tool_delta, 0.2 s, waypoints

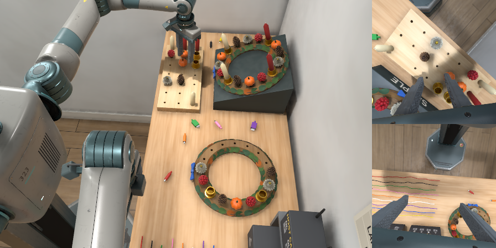R -129 714 261, 0 100 0, 14 0 99, 128. L -8 949 1015, 0 100 0, -71 0 71, 52. Base. Camera 1091, 0 82 57, 100 1 0

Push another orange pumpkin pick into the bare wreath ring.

R500500500 L471546508499500501500 B500500500
